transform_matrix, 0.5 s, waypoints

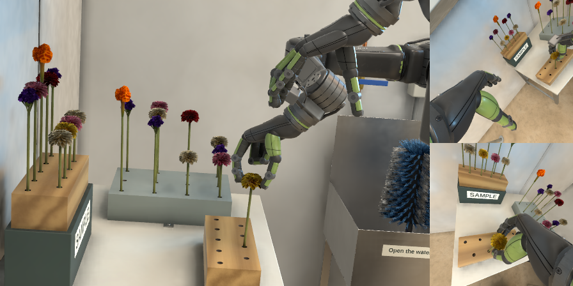R 532 37 209, 18 20 -96, 70 -71 -1, 38, tips 15 19 125, 24 73 126, 6 73 125, -10 41 64, -22 39 58. L 532 336 426, 0 0 -100, -87 50 0, 96, tips 15 12 123, 21 -106 124, 4 -106 125, -13 -107 122, -28 -104 102. Base. Camera 906 1318 631, -21 -94 -26, -98 20 8
right matrix: 0.686 0.705 0.182 0.532 0.677 -0.709 0.196 0.037 0.267 -0.011 -0.964 0.209; gripper: 0.038; thumb: 0.015 0.019 0.125; index: 0.024 0.073 0.126; middle: 0.006 0.073 0.125; ring: -0.010 0.041 0.064; little: -0.022 0.039 0.058
left matrix: -0.497 -0.868 0.000 0.532 -0.868 0.497 -0.001 0.336 0.001 0.000 -1.000 0.426; gripper: 0.096; thumb: 0.015 0.012 0.123; index: 0.021 -0.106 0.124; middle: 0.004 -0.106 0.125; ring: -0.013 -0.107 0.122; little: -0.028 -0.104 0.102
base: 0.000 0.000 0.000

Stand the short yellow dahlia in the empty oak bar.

right matrix: 0.687 0.705 0.175 0.534 0.676 -0.709 0.199 0.037 0.265 -0.019 -0.964 0.168; gripper: 0.036; thumb: 0.015 0.020 0.124; index: 0.024 0.071 0.125; middle: 0.007 0.072 0.125; ring: -0.010 0.041 0.063; little: -0.021 0.039 0.057
left matrix: -0.497 -0.868 0.000 0.532 -0.868 0.497 0.001 0.336 -0.001 0.001 -1.000 0.426
